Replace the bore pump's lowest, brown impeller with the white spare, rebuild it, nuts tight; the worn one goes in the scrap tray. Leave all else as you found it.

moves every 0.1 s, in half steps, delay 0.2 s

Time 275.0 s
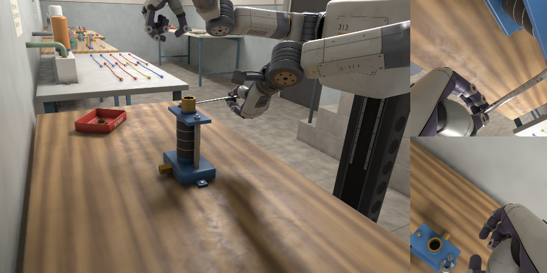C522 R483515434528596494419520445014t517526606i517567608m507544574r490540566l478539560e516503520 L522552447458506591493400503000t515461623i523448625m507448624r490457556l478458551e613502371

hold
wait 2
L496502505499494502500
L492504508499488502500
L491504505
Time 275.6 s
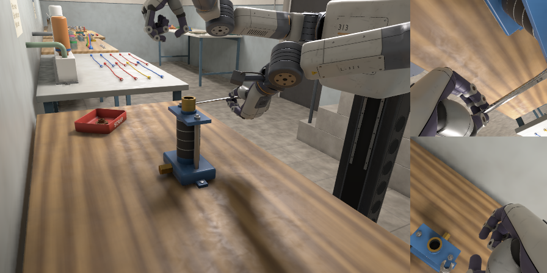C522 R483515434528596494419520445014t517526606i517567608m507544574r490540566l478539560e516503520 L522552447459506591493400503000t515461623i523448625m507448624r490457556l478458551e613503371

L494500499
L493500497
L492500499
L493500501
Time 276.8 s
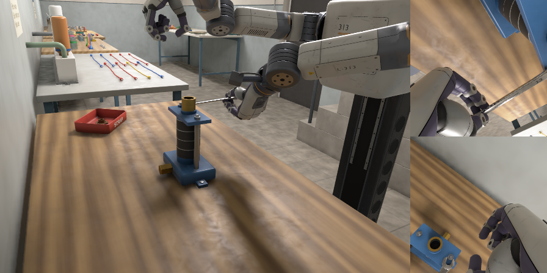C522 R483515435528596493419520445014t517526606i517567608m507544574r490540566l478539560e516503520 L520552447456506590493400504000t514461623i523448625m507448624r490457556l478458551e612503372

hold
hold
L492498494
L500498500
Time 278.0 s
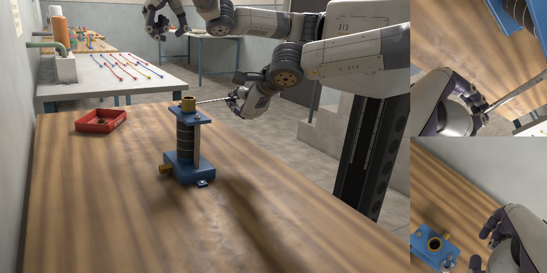C522 R483515435528596494419520445014t517526606i517567608m507544574r490540566l478539560e516503520 L522552448456506590494400504000t515461623i523448625m507448624r490457556l478458551e613502371

L495502511501490498500
L496502509500490500500
Lt507465481i494521489m498517490
L499500502
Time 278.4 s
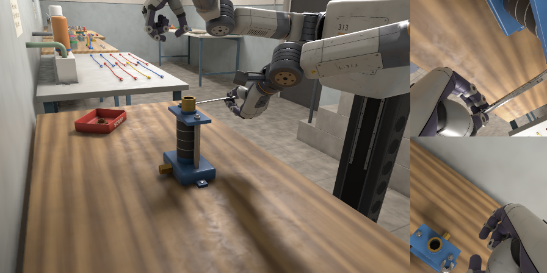C522 R483515434528596494419520445014t517526606i517567608m507544574r490540566l478539560e516503519 L521553449453506588493400503000t515461623i523448625m507448624r490457556l478458551e613501372

L496498498
L495498496i494520490m499516491
L493498495
L493500495
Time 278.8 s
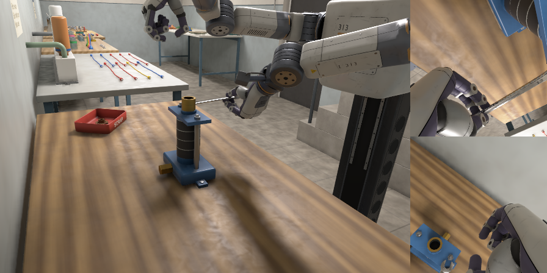C522 R483515434528596494419520445014t517526606i517567608m507544574r490540566l478539560e516503519 L520553450450506587493400503000t515461623i525449625m505448625r490457556l478458551e612500372

L493500497i494522488m498518489
L492500499
L491500501
L492500499500500500500t508466481i494521489m499517489
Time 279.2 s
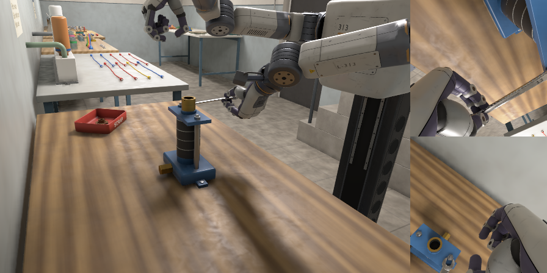C522 R483515434528596494419520445014t517526606i517567608m507544574r490540566l478539560e516503519 L519553449451506587493400503000t515460623i523448626m507448625r490457556l478458551e612501372

L492500492500502500500
L492500488
L494500484i494522488m500516490
L493500482500500500500
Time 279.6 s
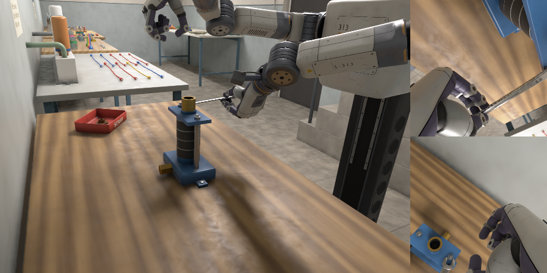C522 R483515435528596494419520445014t517526606i517567608m507544574r490540566l478539560e516503520 L519552449451506587493400504000t514461623i523448625m505448625r490457556l478458551e611501373

L488500482500502500500
L484500482
Li494521489m500515491
hold
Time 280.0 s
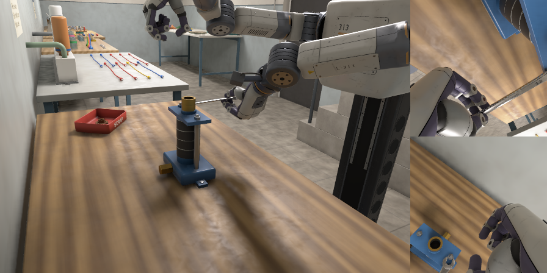C522 R483515435528596493419520445014t517526606i517567608m507544574r490540566l478539560e516503520 L519553448453507588493400504000t513461623i524448625m504448625r490457556l478458551e612503372

Lt510466481m500516490
Li494522488m498518488
hold
L489498491t511466481m500516490e497492503
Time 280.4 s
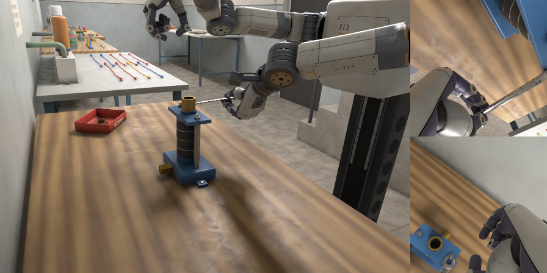C522 R484514435528596493419520445014t517526606i517567608m507544574r490540566l478539560e516503520 L519553448454507589493400504000t513461623i523448625m506448625r490457556l478458551e611503372

L495498496
L503500503
L508500508
L511500509
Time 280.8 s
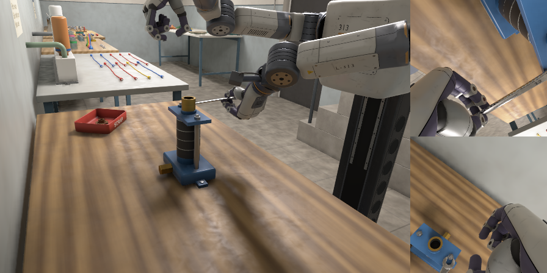C522 R483515435528596493419520445014t517526606i517567608m507544574r490540566l478539560e516503519 L519553448454507588493400504000t513461623i524448625m505448625r490457556l478458551e611502373

hold
hold
hold
hold
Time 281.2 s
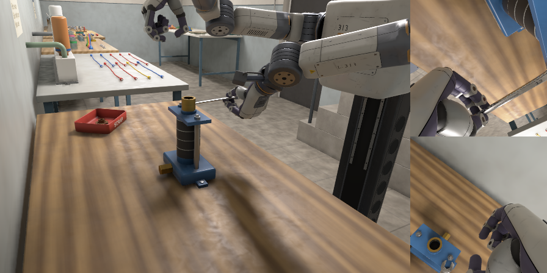C522 R483515434528596494419520445014t517526606i517567608m507544574r490540566l478539560e516503519 L521553449453506588493400504000t514461623i524448625m505448625r490457556l478458551e612501372

hold
L496500505500494500500
L492500508500490500500
L493500506499492502500
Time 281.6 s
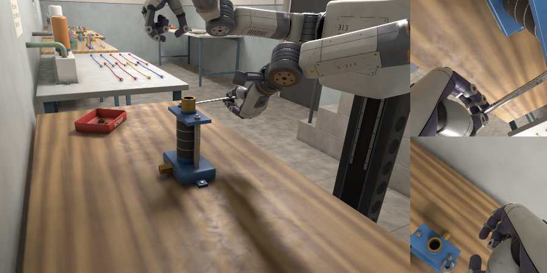C522 R483515434528596494419520445014t517526606i517567608m507544574r490540566l478539560e516503519 L521553449453506588493400504000t514461623i524448625m505448625r490457556l478458551e612501372

L494498499
L494500498
L492500499
L493500501
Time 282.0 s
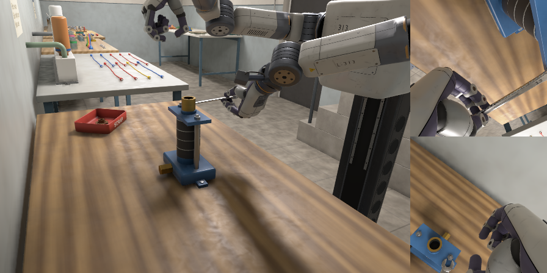C522 R483515435528596494419520445014t517526606i517567608m507544574r490540566l478539560e516503519 L519553450449506586493400504000t514461623i524448625m505448625r490457556l478458551e612499373

L493500501t511466481
L493498495500502500500
L496500489
L496500485
